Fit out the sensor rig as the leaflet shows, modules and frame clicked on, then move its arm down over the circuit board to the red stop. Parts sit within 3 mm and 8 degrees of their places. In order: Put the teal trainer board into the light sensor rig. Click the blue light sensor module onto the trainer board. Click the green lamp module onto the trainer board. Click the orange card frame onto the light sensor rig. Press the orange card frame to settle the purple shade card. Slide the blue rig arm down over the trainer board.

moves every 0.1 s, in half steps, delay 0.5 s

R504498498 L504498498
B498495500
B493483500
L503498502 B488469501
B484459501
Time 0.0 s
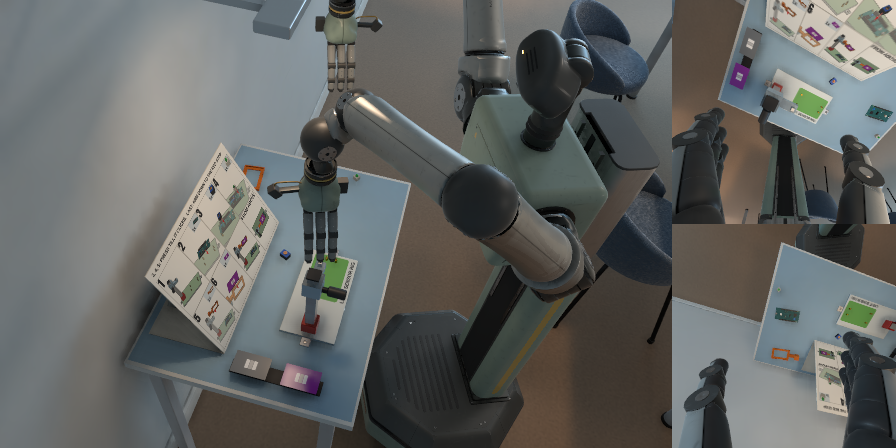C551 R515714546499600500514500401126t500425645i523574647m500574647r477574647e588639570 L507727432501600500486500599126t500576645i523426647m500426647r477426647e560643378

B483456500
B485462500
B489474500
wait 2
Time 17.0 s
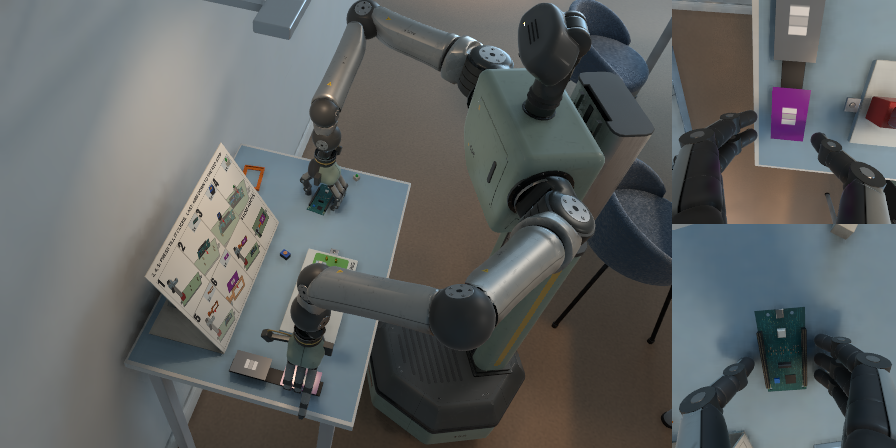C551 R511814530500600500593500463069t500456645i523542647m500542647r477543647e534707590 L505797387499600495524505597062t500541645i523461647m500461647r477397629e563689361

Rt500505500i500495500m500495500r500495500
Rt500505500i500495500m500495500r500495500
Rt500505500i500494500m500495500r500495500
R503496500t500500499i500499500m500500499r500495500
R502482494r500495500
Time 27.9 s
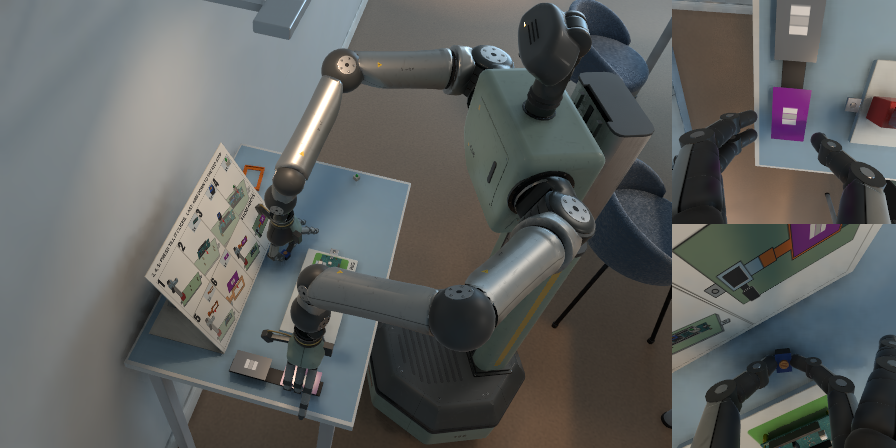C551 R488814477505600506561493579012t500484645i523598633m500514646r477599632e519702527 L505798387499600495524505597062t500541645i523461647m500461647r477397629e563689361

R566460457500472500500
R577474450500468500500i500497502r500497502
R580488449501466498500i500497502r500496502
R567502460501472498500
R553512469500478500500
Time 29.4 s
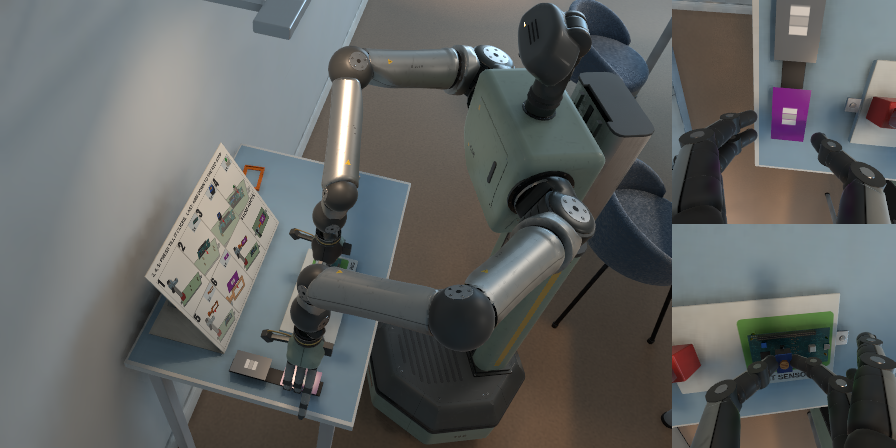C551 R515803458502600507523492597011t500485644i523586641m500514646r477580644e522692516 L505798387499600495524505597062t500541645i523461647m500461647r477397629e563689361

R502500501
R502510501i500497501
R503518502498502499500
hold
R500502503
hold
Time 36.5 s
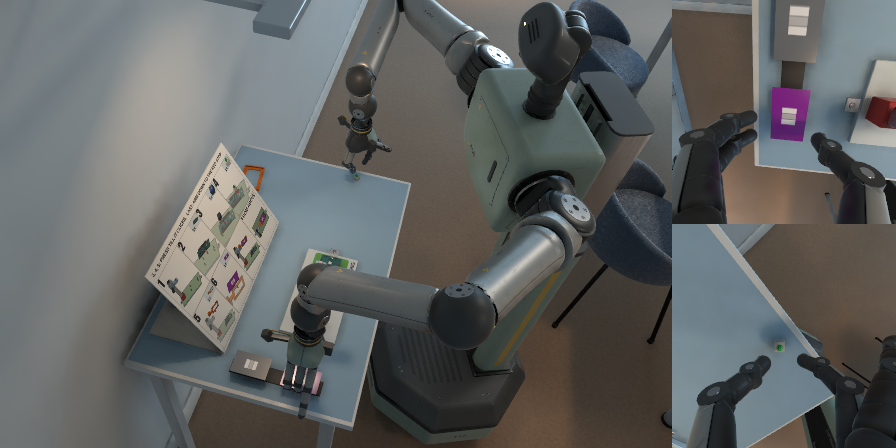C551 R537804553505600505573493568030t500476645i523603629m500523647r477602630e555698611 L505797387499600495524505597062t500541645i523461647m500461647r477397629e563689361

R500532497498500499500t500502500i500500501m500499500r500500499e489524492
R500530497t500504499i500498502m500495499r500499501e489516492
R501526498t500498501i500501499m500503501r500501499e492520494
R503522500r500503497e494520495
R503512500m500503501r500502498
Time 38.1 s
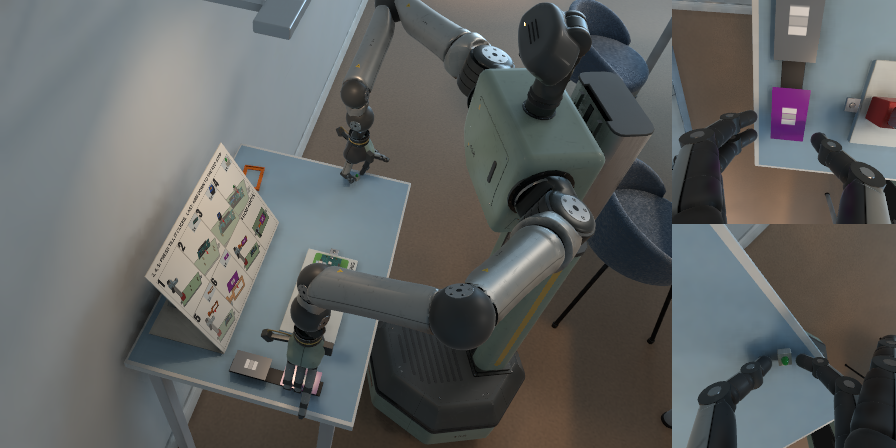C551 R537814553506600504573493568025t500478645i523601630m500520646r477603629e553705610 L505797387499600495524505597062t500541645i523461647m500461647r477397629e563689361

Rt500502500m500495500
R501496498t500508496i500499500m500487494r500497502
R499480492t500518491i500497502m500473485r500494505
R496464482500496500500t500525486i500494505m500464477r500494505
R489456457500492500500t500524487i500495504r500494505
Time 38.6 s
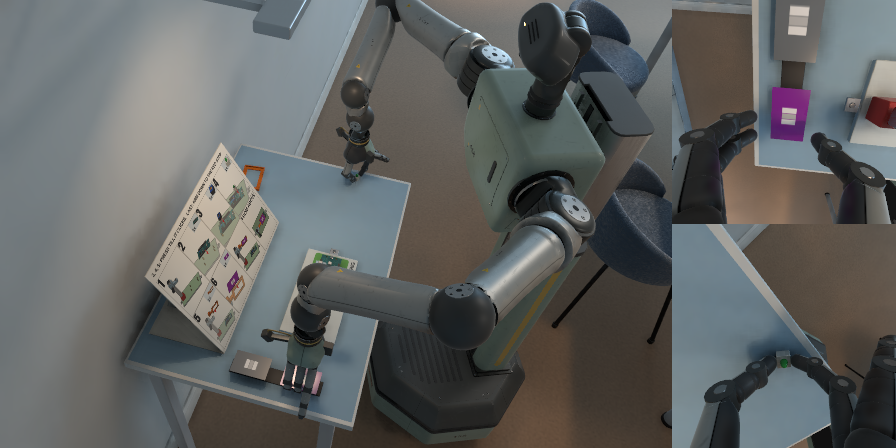C551 R537814553506600504573493568014t500484645i523601630m500515647r477603629e553706610 L505797387499600495524505597062t500541645i523461647m500461647r477397629e563689361

R484454431502488501500t500524488i500496503r500494505
R480460406502482501500i500496502r500493505
R478468392500478500500r500493504e415472400
R477476386500478500500i500499501r500493504e420478389
R478480385500478500500r500493504e430482389
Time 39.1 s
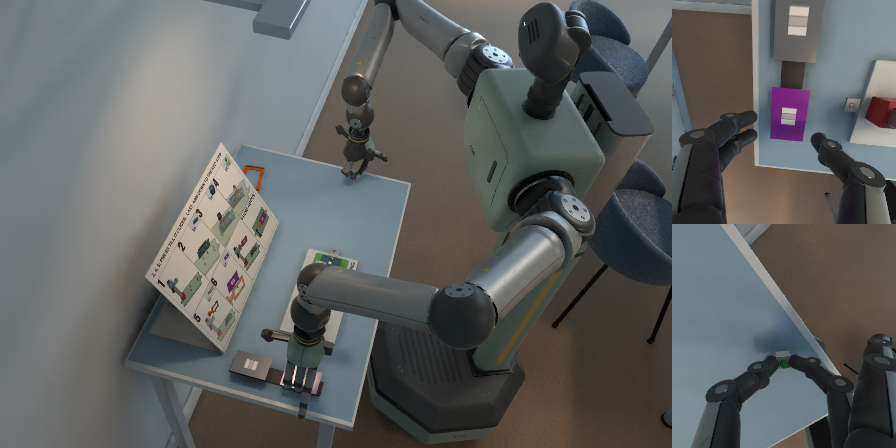C551 R535808549506600504571493570009t500486644i523594637m500512646r477597634e550703607 L505797387499600495524506597062t500541645i523461647m500461647r477397629e563689361

R478486385498476499500r500493504e443488386
R476490383499476502500r500493504e453486378
R476494381499476502500r500494503e463474371
R476494383499476502500e475480375
R477498386500478500500e484498384
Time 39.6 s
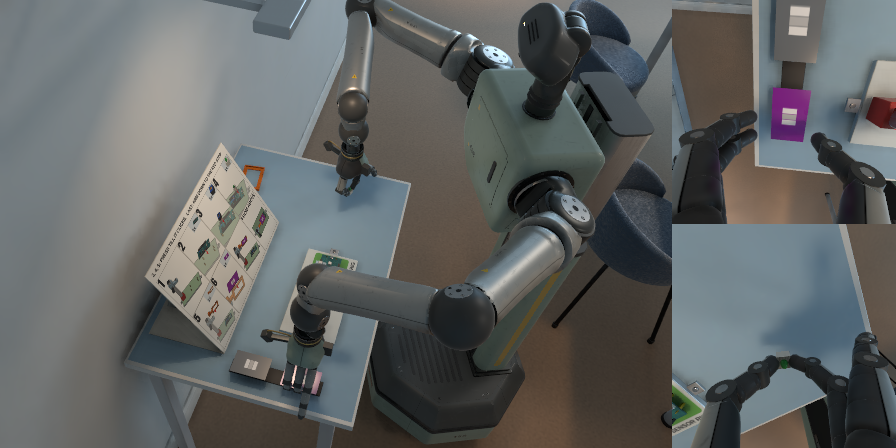C551 R529800520504600506556492582009t500486644i523587642m500512646r477586641e528696581 L505798387499600495524505597062t500541645i523461647m500461647r477397629e563689361

R479504390500478500500e491506387
R482508407499480502500e499508403
R485512422499484502500
R491518448497488500500
R495520474
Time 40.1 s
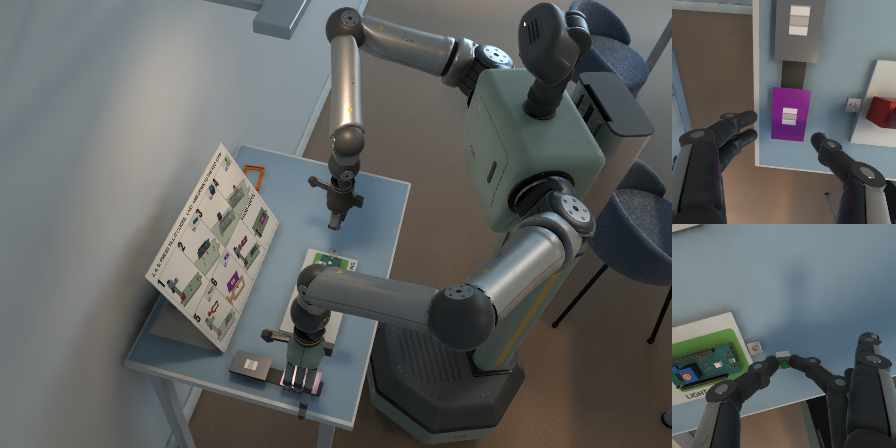C551 R522799487503600507536492593009t500486644i523588641m500512646r477579645e519692546 L505797387499600495524505597062t500541645i523461647m500461647r477397629e563689361

R497512490499498502500
hold
hold
hold
hold
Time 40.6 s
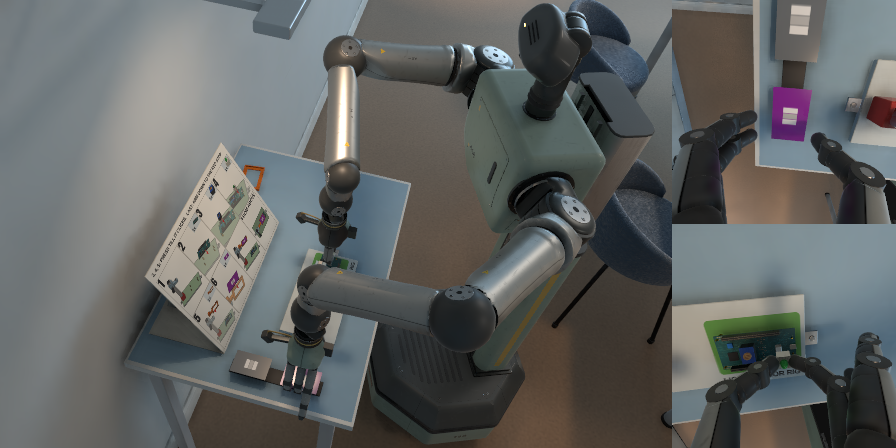C551 R518803469502600507524492597009t500486644i523588641m500512646r477579645e519695528 L505798387499600495524505597062t500541645i523461647m500461647r477397629e563689361

hold
hold
R502500504
hold
R502498504
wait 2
R502508504499498494500
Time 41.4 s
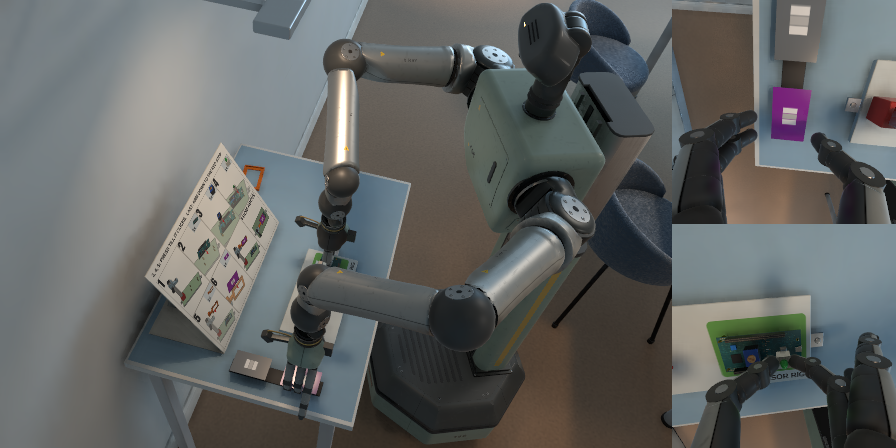C551 R518803468501600507524493597009t500486644i523588641m500512646r477579645e519696527 L505798387499600495524505597062t500541645i523461647m500461647r477397629e563689361

R502516504497498490500
R502512504
R500504503
hold
hold
hold
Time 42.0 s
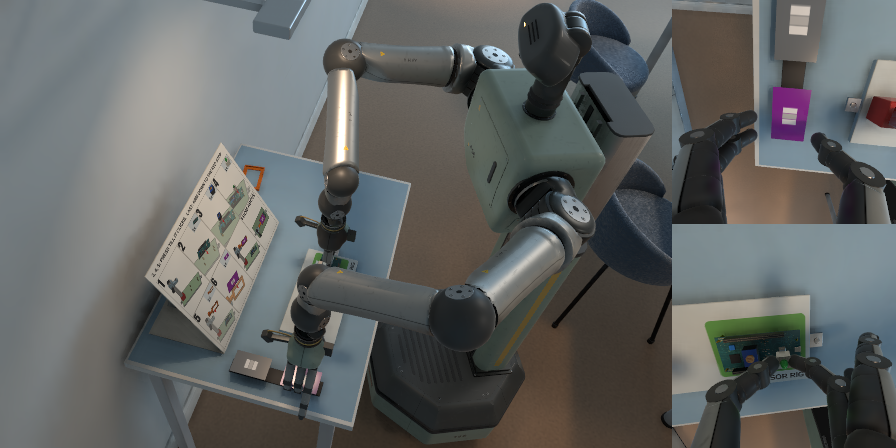C551 R518805469504600507523492597009t500486644i523588641m500512646r477579645e519697528 L505797387499600495524505597062t500541645i523461647m500461647r477397629e563689361

hold
R502504501
R503510500500502500500
R503514500
R502514501
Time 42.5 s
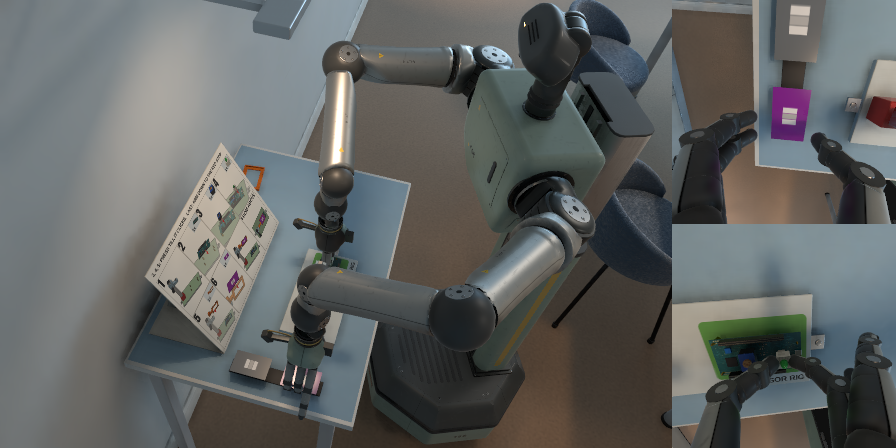C551 R518806469506600506523493597009t500486644i523588641m500512646r477579645e519698529 L505798387499600495524505597062t500541645i523461647m500461647r477397629e563689361

R503518502
R503522502
hold
hold
R502510504
R502508504
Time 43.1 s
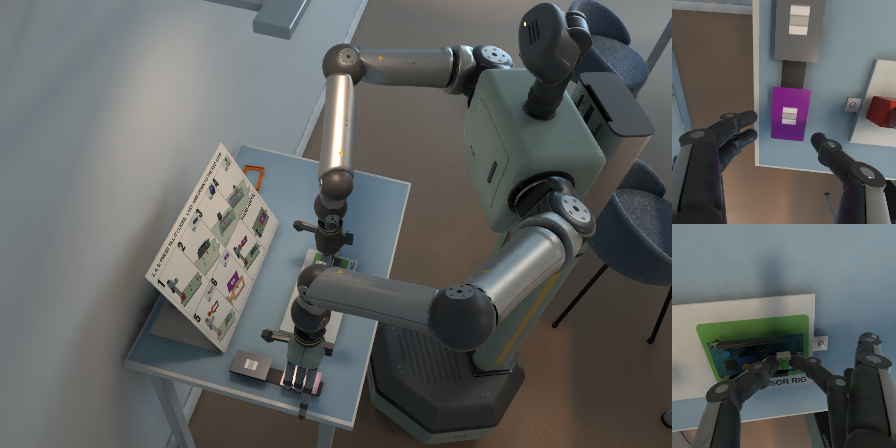C551 R518808468506600506523493597009t500486644i523588641m500513646r477579645e519700528 L505797387499600495524505597062t500541645i523461647m500461647r477397629e563689361

R502504504
R502500504
hold
hold
hold
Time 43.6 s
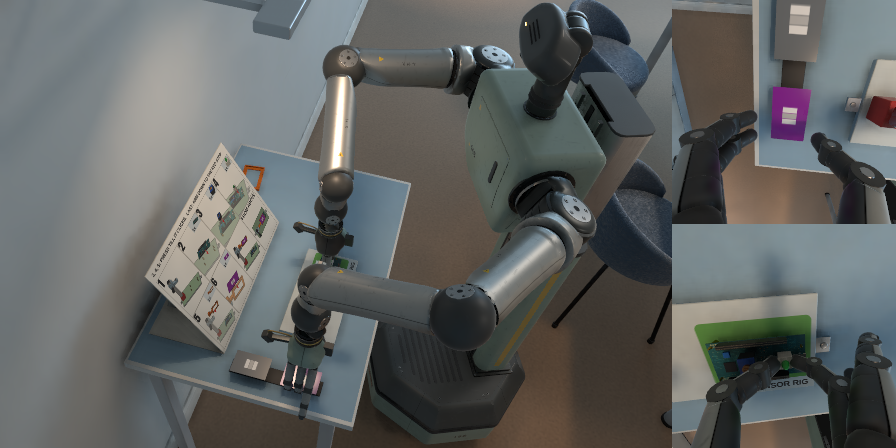C551 R518809468505600506523493597009t500487643i523588641m500514646r477579645e519700528 L505798387499600495524505597062t500541645i523461647m500461647r477397629e563689361

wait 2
R502500504t500512495i500501500m500480491
R502498504t500499500m500499500
Rm500501500
Ri500500501
Rt500500499
Rt500499500i500499500m500501500
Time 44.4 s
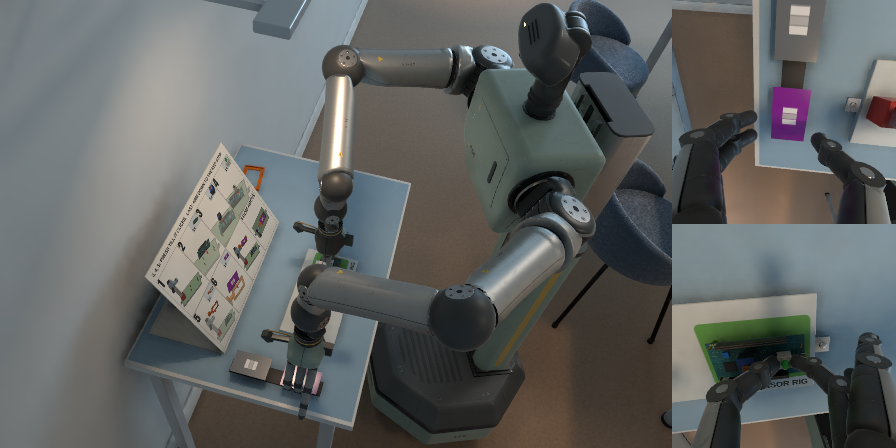C551 R518809468506600506523493597010t500486643i523588641m500514646r477579645e519700528 L505797387499600495524505597062t500541645i523461647m500461647r477397629e563689361

Rt500496500i500501500m500505500r500502499
R500496503t500493500i500509494m500507500r500512493
R498480503500502500500t500492501i500508494m500508501r500516491
R494460508500504500500t500495501i500511492m500507501r500516490
R484436518499510502500t500498501i500508494m500502501r500513491
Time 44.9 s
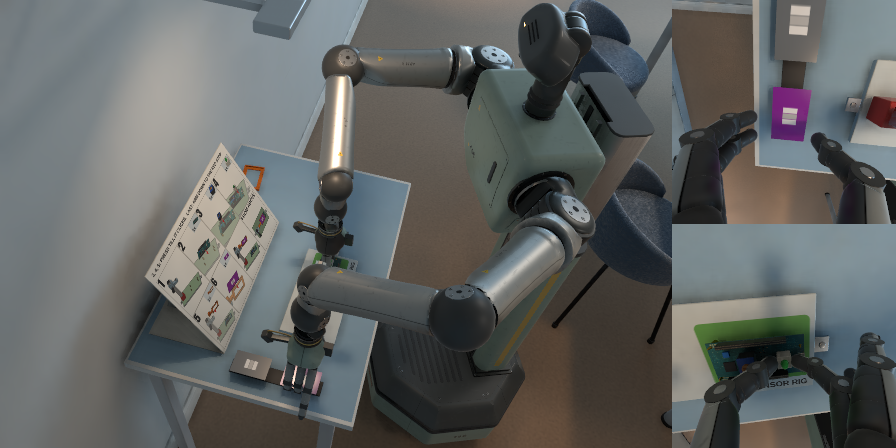C551 R518809469506600506523493597014t500484644i523586642m500515646r477579645e519700528 L505798387499600495524505597062t500541645i523461647m500461647r477397629e563689361

R473418530496518502500i500508493m500499500r500509493
R464408543496526502500
R454404553498532503500e515430561
R446406560496536502500i500502498r500501499e521426563
R441410566496540502500r500501499e522444568
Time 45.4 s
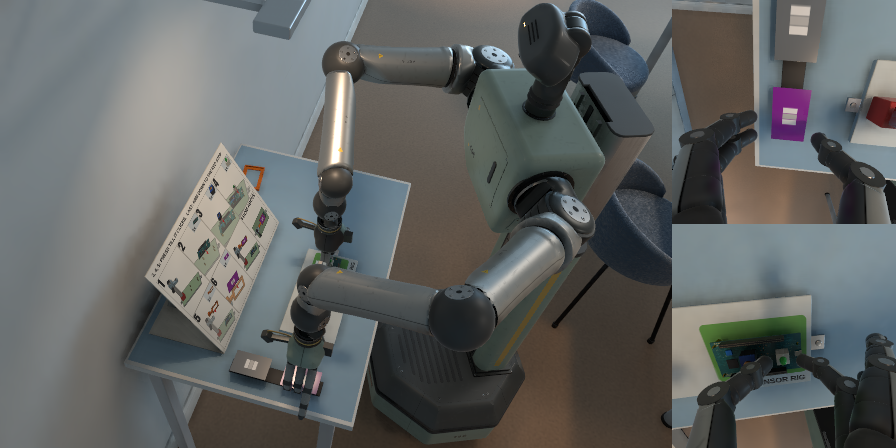C551 R517803470506600506526493596029t500477644i523596635m500523646r477595635e519695531 L505798387499600495524505597062t500541645i523461647m500461647r477397629e563689361

R438420574494544501500e522462571
R434432576494546501500e527462562
R427442583494550501500r500502498e524470555
R423454588494554501500e518488553
R422476589493556500500e510510547
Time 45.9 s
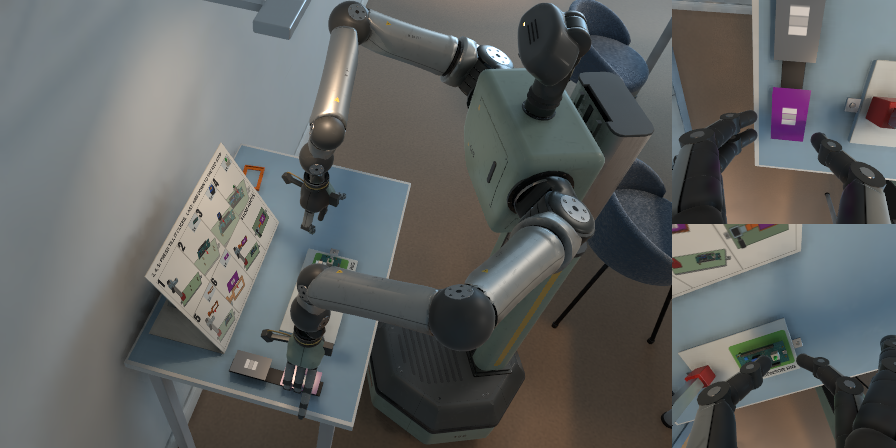C551 R502775485504600500556498583028t500477645i523602629m500522647r477601630e523678550 L505797387499600495524505597062t500541645i523461647m500461647r477397629e563689361

R422496589493556500500e505522541
R426522584493552500500e496534529
R429542577492550497500e490544517
R437566565492544497500e483560510
R444584556494538498500e480568503
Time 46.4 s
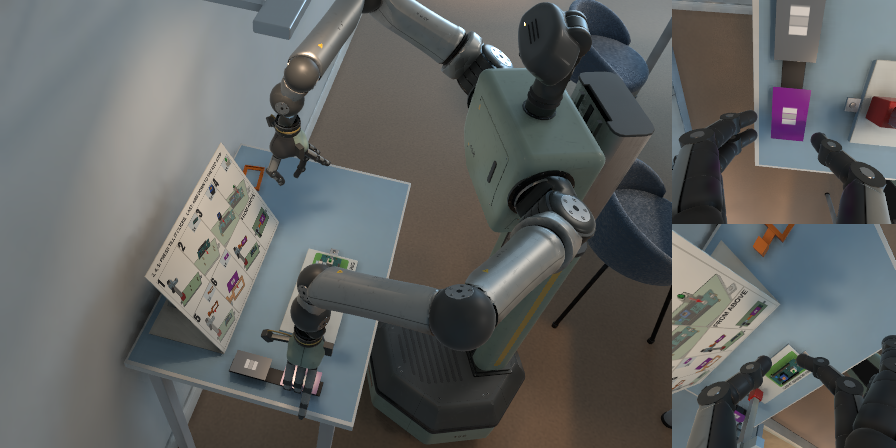C551 R484762505502600493585502552028t500477645i523602629m500522647r477601631e529673567 L505797387499600495524505597062t500541645i523461647m500461647r477397629e563689361

R456600540496532499500
R467608525497524500500
R478600509499516502500
R490586500499508502500
R496562495
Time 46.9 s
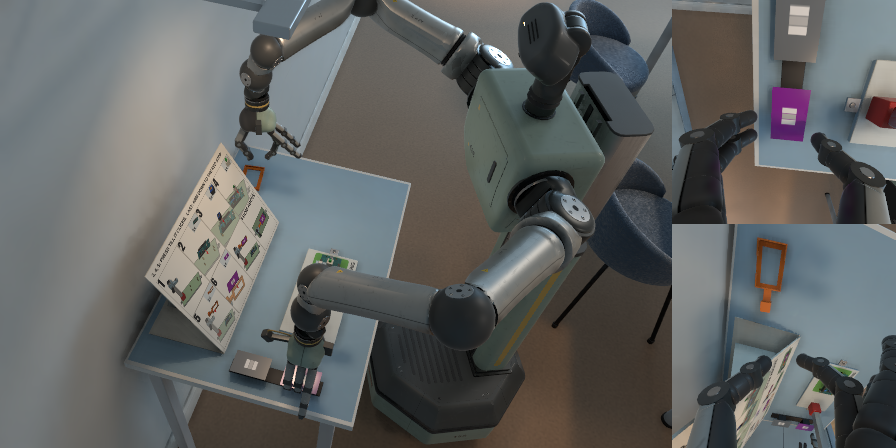C551 R464773525500599485600501508028t500477645i523602629m500522647r477601631e527686573 L505797387499600495524505597062t500541645i523461647m500461647r477397629e563689361

R499538494
R504518495
R504504498500502500500
hold
hold
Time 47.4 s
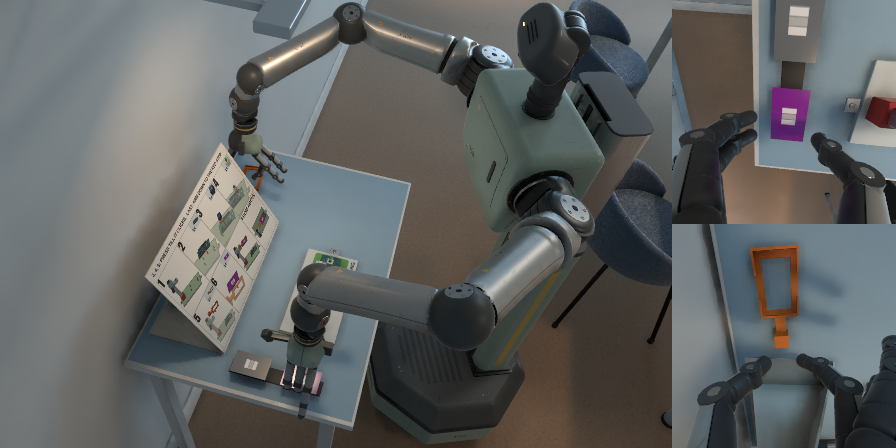C551 R457801530499598482600500490028t500477645i523602629m500522647r477601631e523702569 L505797387499600495524505597062t500541645i523461647m500461647r477397629e563689361

hold
hold
hold
R504498501
hold
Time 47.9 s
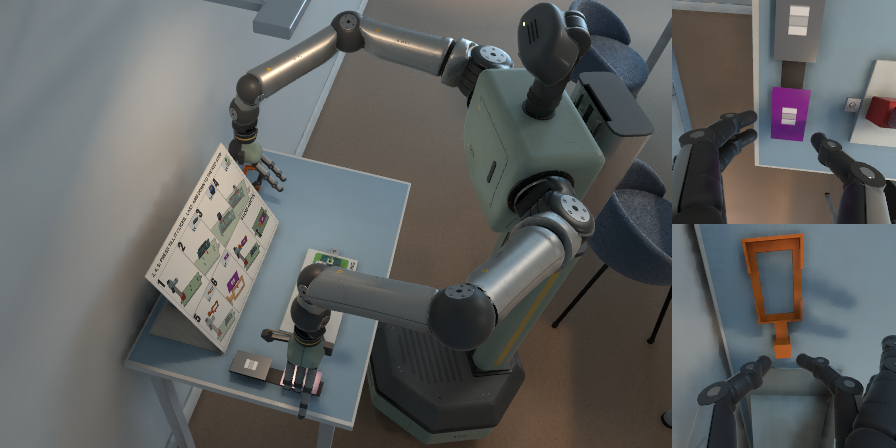C551 R457803529499598483599500490028t500477645i523602629m500522647r477601631e523703569 L505797387499600495524505597062t500541645i523461647m500461647r477397629e563689361

R503498500
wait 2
R501510496499500502500t500496500m500504500
R500520493t500495500m500505500
R500528493500502503500m500504500
R498528493
R500528493
R502526494
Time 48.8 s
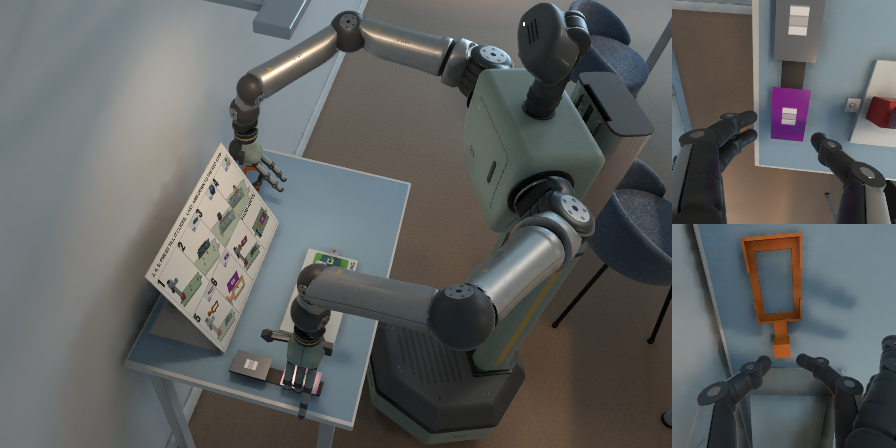C551 R457804528498598482599500490029t500476645i523602629m500522647r477601631e523704569 L505797387499600495524505597062t500541645i523461647m500461647r477397629e563689361

R502516497
hold
hold
hold
hold
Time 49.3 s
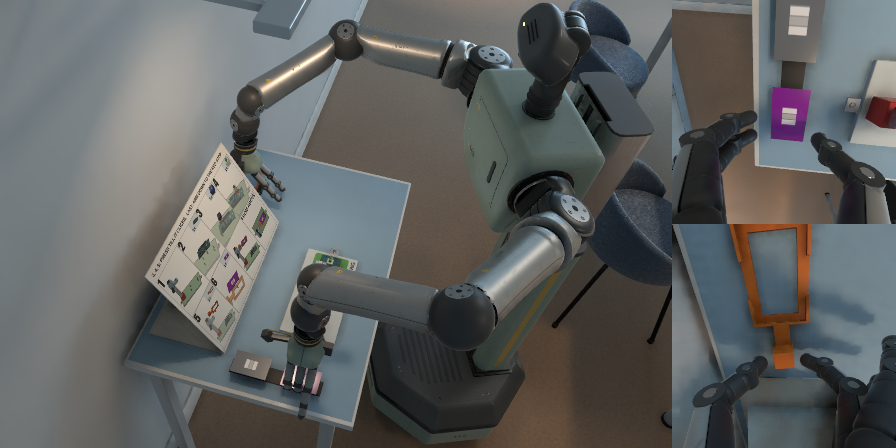C551 R456813526497598482599501489037t500472645i523602629m500526647r477601631e522709566 L505797387499600495524505597062t500541645i523461647m500461647r477397629e563689361

R502500501t500502500m500498500r500502498
R502500504t500505500m500495500
R503500502
Rt500505500m500495500
Rt500505500m500495500
Rt500505500m500495500
Rt500505500m500495500
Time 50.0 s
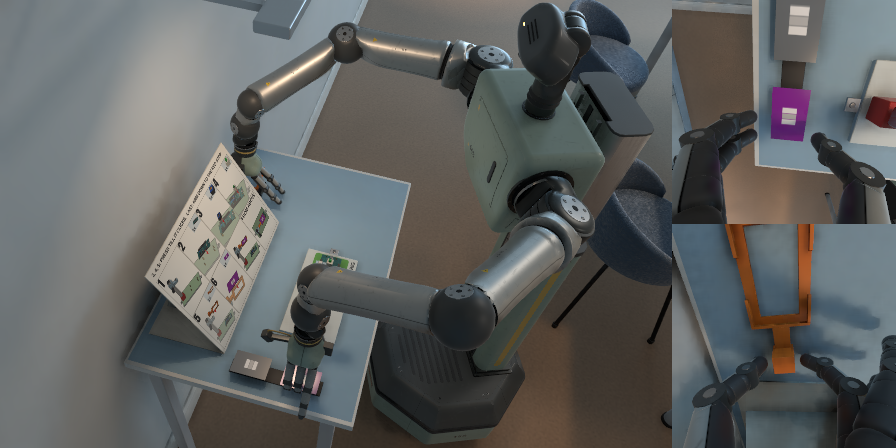C551 R456813526497598482599501489034t500473645i523602629m500525647r477601631e522710566 L505797387499600495524505597062t500541645i523461647m500461647r477397629e563689361

Rt500501500m500499500
Rt500512495i500498502m500481492r500501499
R502496501t500524489i500496504m500464480r500498502
R502480504t500532482i500494505m500455468r500495504
R504458508i500494505m500456470r500493505
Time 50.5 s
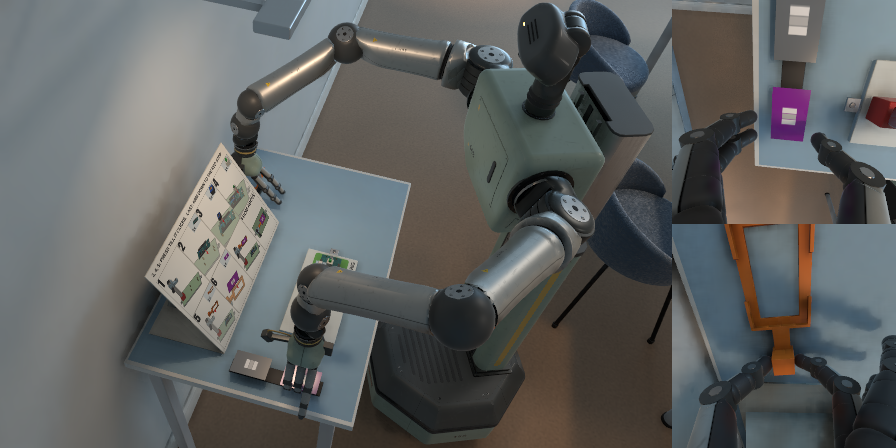C551 R456813527497598482599501489022t500479645i523602629m500519647r477600631e522710566 L505797387499600495524505597062t500541645i523461647m500461647r477397629e563689361

R506432509t500531483i500494505m500455469r500493505
R508410509i500493505r500493505
R512390507r500493504
R518380503i500494504r500493504e513430512
R522374494500502497500i500494504r500495503
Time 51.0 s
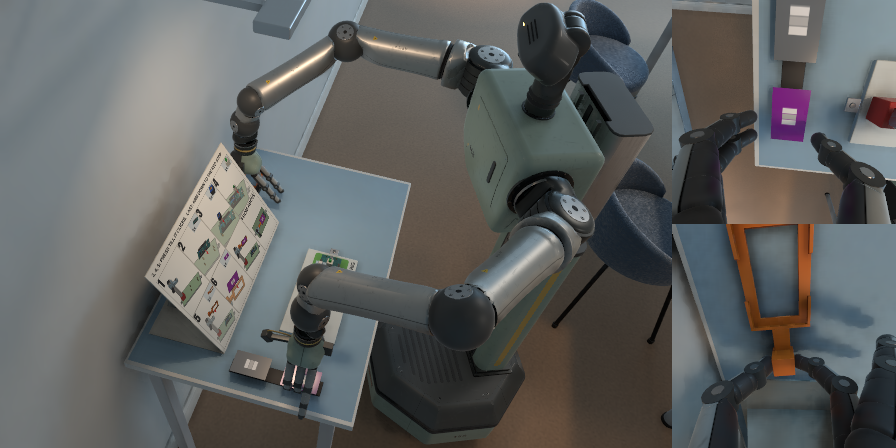C551 R456809527497598482599501489017t500482644i523597634m500516646r477595635e522707568 L505798387499600495524505597062t500541645i523461647m500461647r477397629e563689361

R527378483i500494504r500494503
R536386464
R544390448500502500500e515434486
R550408432501504498500i500500499r500496502e514436478
R556420417501504498500e512438467
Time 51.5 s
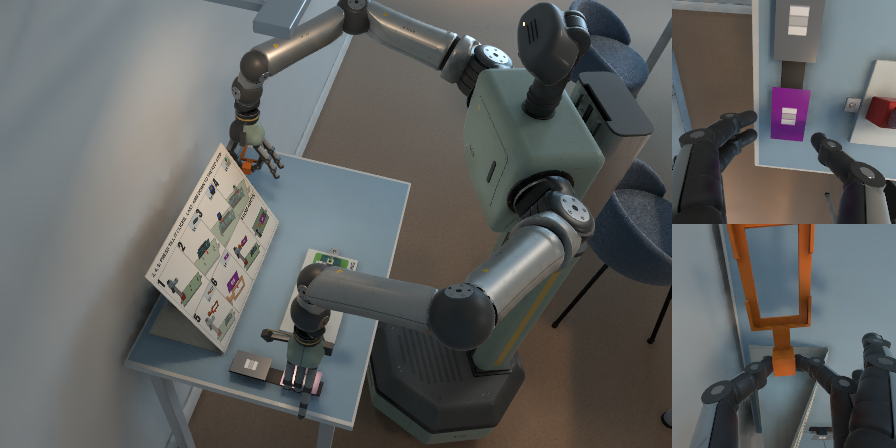C551 R459779528497598482599501488017t500482644i523588640m500516646r477585642e527690574 L505797387499600495524505597062t500541645i523461647m500461647r477397629e563689361

R560442408500504497500i500499500e506454462
R562458399498504499500i500496502e498470456
R563474395500504500500i500494503
R563486395
R563496390498502499500
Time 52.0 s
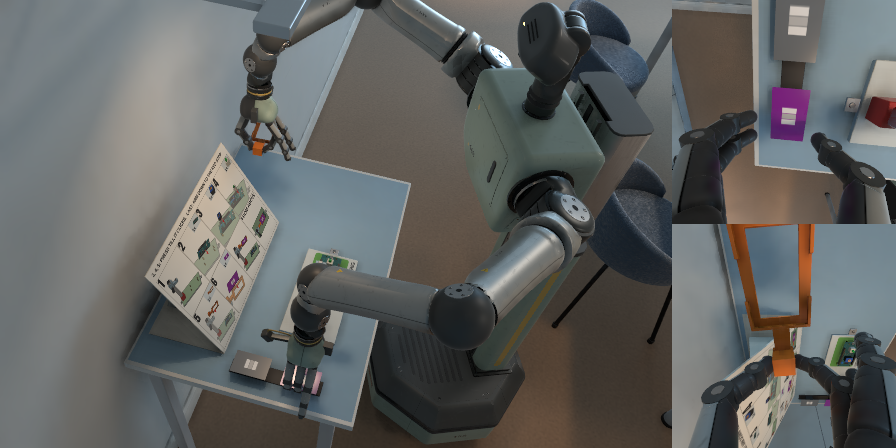C551 R471752513496598483599501486017t500482644i523584643m500516646r477579645e532673572 L505797387499600495524505597062t500541645i523461647m500461647r477397629e563689361

R563502390498504499500
R563508390498504499500e485500419
R561514391500504500500
R558520394500504500500
R557524395498504499500
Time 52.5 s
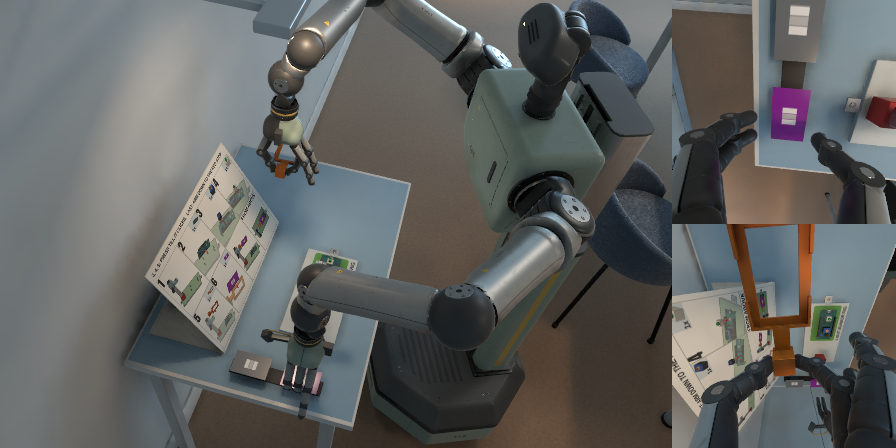C551 R490746480496598483598500482017t500482644i523578645m500516646r477578645e530668559 L505797387499600495524505597062t500541645i523461647m500461647r477397629e563689361

R553528405
R545532419500502500500
R533530442
R520526465
R509514487497500500500
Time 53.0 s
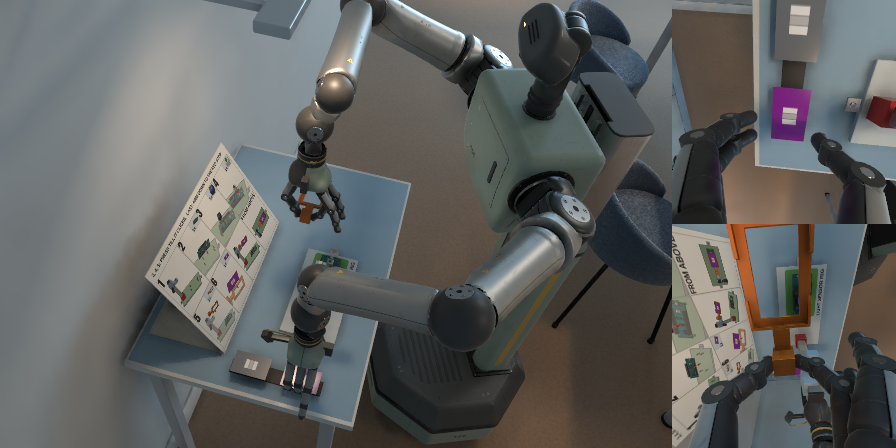C551 R504751452496599483598500478017t500482644i523578645m500516646r477578645e526669536 L505798387499600495524505597062t500541645i523461647m500461647r477397629e563689361

hold
hold
hold
hold
hold
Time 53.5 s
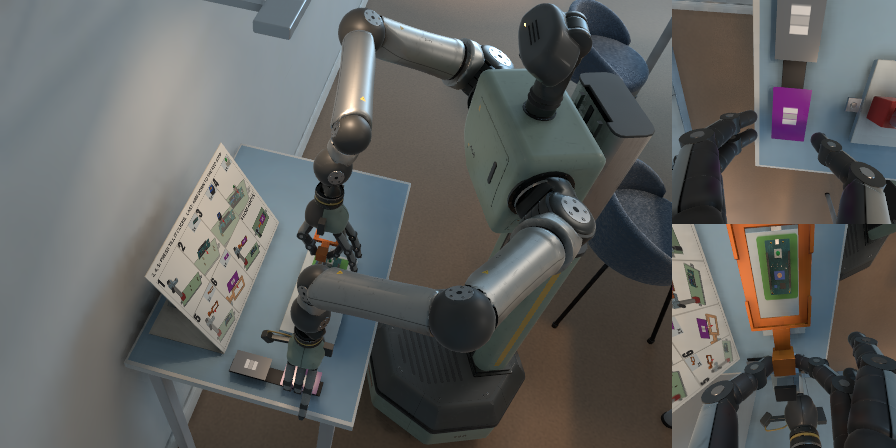C551 R511758438496599483597500477017t500482644i523578645m500516646r477578645e526674522 L505798387499600495524505597062t500541645i523461647m500461647r477397629e563689361

hold
hold
R501498506
hold
hold
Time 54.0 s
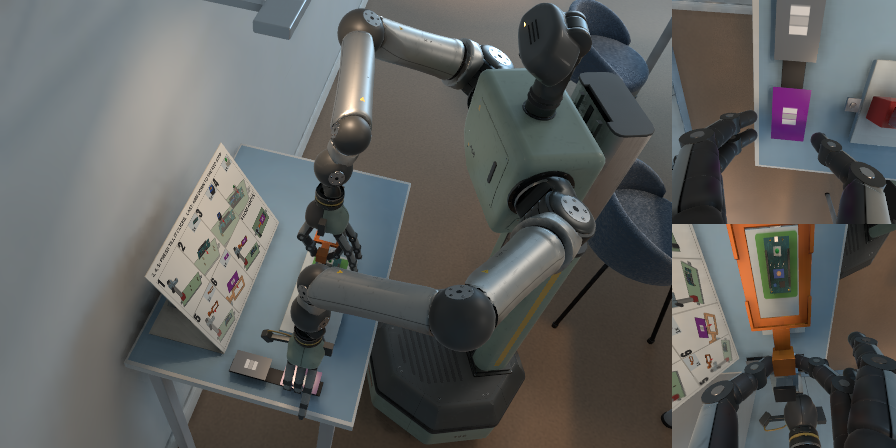C551 R511758438496598483597500477017t500482644i523578645m500516646r477578645e526674523 L505798387499600495524505597062t500541645i523461647m500461647r477397629e563689361

hold
R502506501502502501500
R500512500504502501500e505500479
R499514502504500501500
R499512502
R502506501502500501500
hold
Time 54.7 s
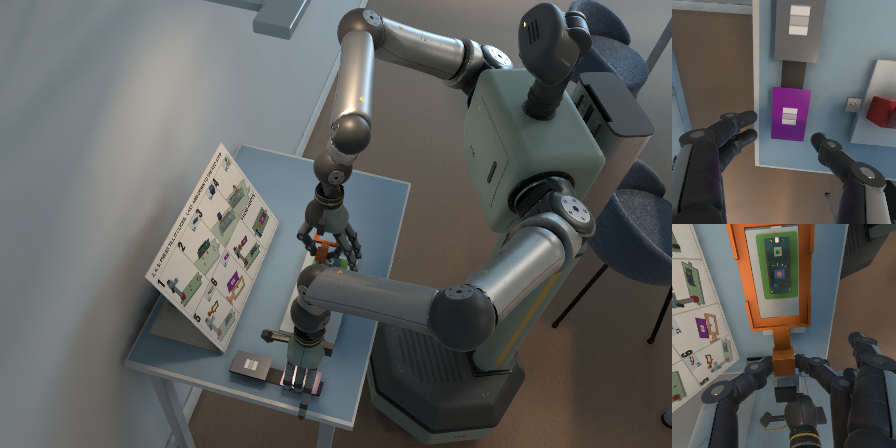C551 R511759438496599483597500476017t500482644i523578645m500516646r477578645e526674522 L505797387499600495524505597062t500541645i523461647m500461647r477397629e563689361

hold
hold
hold
R503506502
R503512502
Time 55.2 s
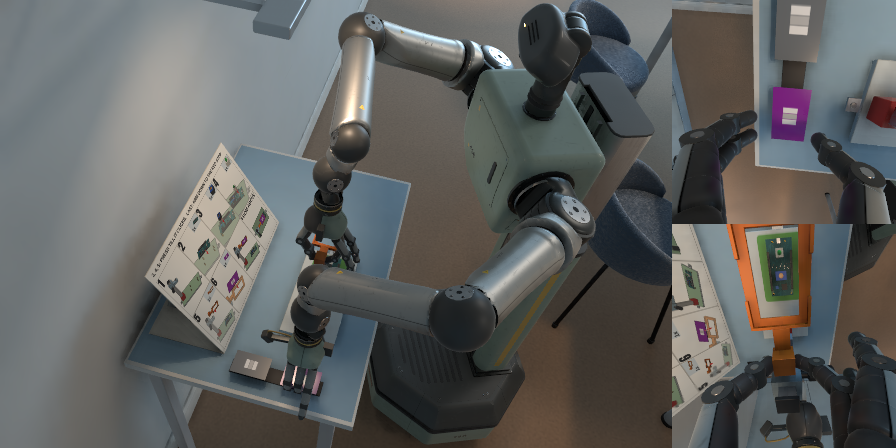C551 R510762438496599486597501476017t500482644i523578645m500516646r477578645e527674520 L505798387499600495524505597062t500541645i523461647m500461647r477397629e563689361

R503514502500502500500
R503514502
R503514502
R502514504
R502512504
hold
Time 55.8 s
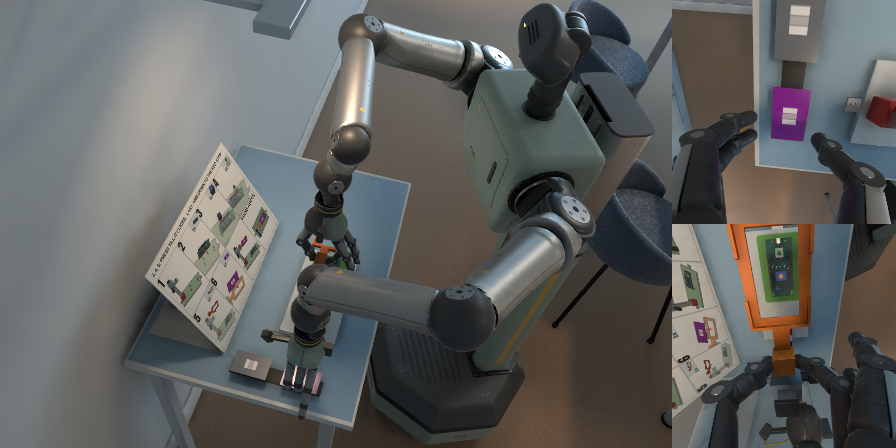C551 R511764438495599486597501476017t500482644i523578645m500516646r477578645e526676520 L505798387499600495524505597062t500541645i523461647m500461647r477397629e563689361

R503506502
R503502502
R503498502
R503494502
hold
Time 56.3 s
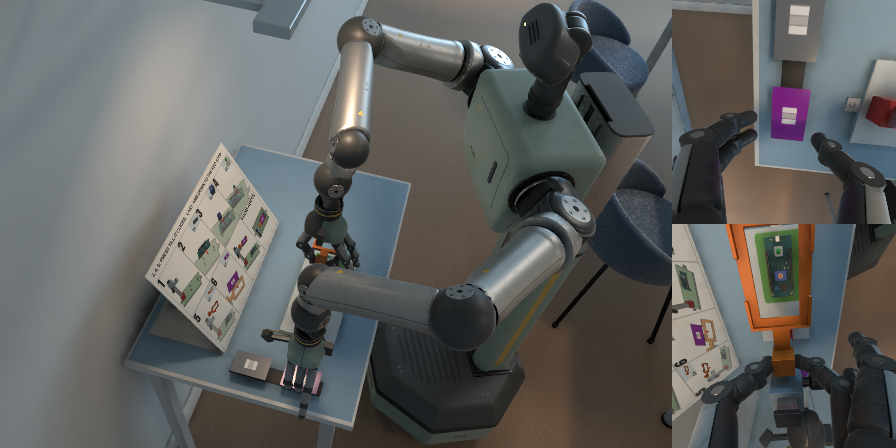C551 R511766438495599486597501475017t500482644i523578645m500516646r477578645e526677520 L505797387499600495524505597062t500541645i523461647m500461647r477397629e563689361

hold
hold
hold
hold
R503496502t500516494m500474488 L501520506
R503498502t500501500m500499500 L501540508
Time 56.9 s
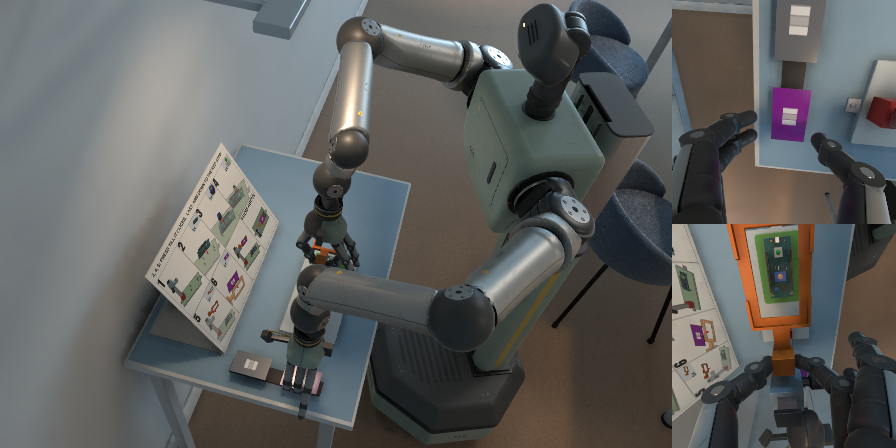C551 R511765438496599486597501475017t500482644i523578645m500516646r477578645e526677520 L505798387499600495524505597062t500541645i523461647m500461647r477397629e563689361

Rt500499500m500501500 L501550508498498499500
L500550507
Rt500500499 L499542504
Rt500500499m500501500 L502532501
Rt500496500i500502499m500505500r500502499 L502516501
R502496504t500492500i500513493m500509500r500513493
R502480511t500492500i500514492m500507500r500514492
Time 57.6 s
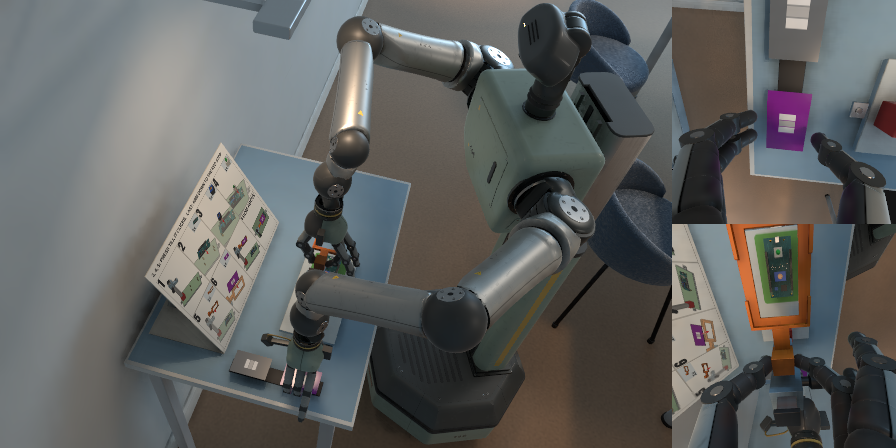C551 R511765438495599486597501475022t500479645i523578645m500518646r477578645e526677520 L504808388500600494523506597062t500541645i523461647m500461647r477397629e559695363

R499460524t500496500i500514492r500514492
R497452548500500503500i500513491r500512491
R494452572502500504500i500510492r500510492 L503498502
R489462596504500505500r500507494e504470580
R487476609504500508500i500504497r500505496e512462588
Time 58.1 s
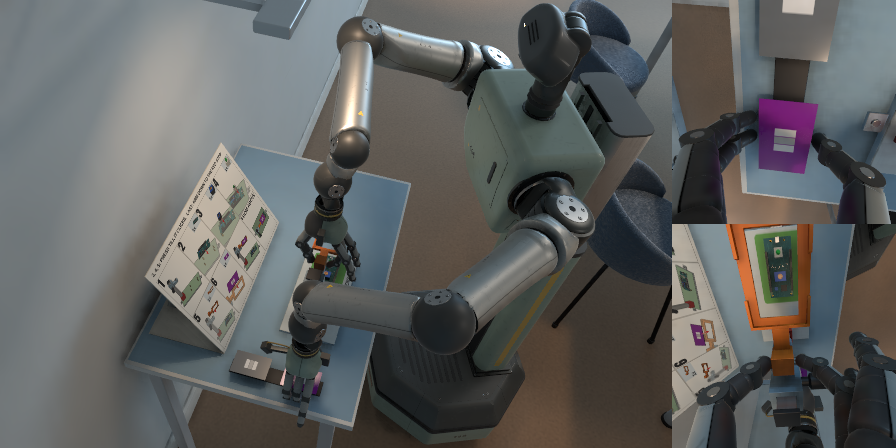C551 R511765438495599486597501476032t500474644i523585642m500524646r477585642e526676520 L504812388500600494523506597062t500541645i523461647m500461647r477397629e558697364

R487488619504500508500i500503498e519462596
R488496618505500506500i500504497e517480592
R486506617505502506500e514500592
R485516615504502508500e515510591
R485524615504500508500e518514590
